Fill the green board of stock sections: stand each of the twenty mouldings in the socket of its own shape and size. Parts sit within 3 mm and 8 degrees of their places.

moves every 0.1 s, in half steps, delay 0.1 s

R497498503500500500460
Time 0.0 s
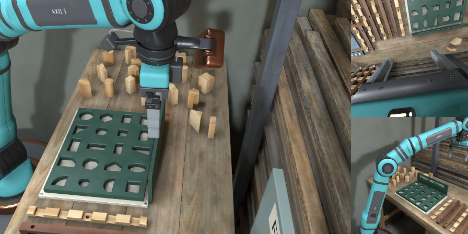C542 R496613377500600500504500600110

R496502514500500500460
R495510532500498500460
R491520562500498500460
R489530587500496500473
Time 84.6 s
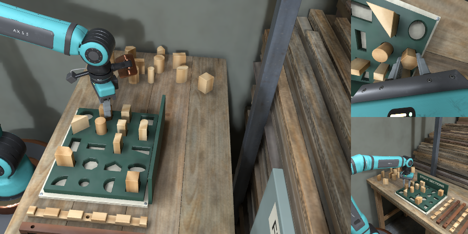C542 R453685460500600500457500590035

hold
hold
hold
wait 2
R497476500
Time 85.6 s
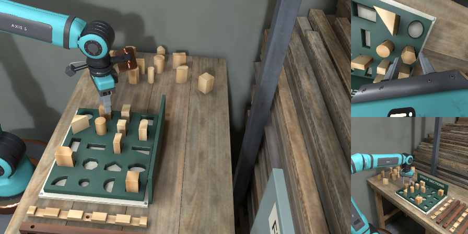C542 R453678461500600500457500590049

R526454601500512500500
R533484625500514500500
R538502637500514500500
R536512639502514499500
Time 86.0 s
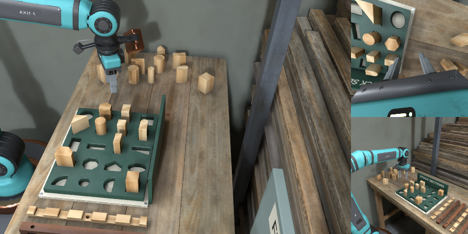C542 R458670477500600499463501593049

R536518641503514500500
R535518640503516500500
R536520639503516500500
R532522624502514499500
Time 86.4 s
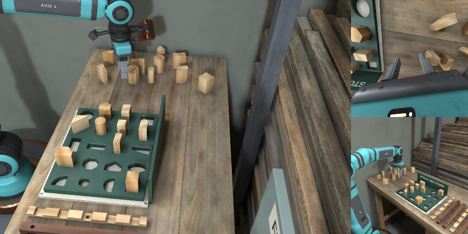C542 R464673500500600500471500596049

R528526606502512499500
R519526577
R512526552502506499500
R506518526
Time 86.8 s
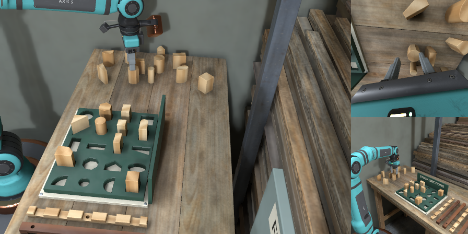C542 R469677517500600500477500597049

hold
R498500501
hold
hold
R497516500
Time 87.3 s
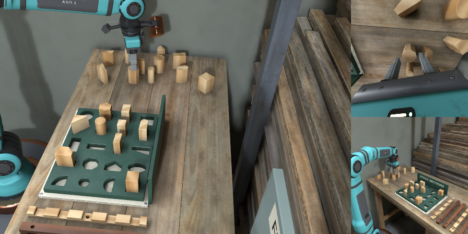C542 R469679519500600500478500598049

R497534500501502502500
R499542498
R500536500
R499524498
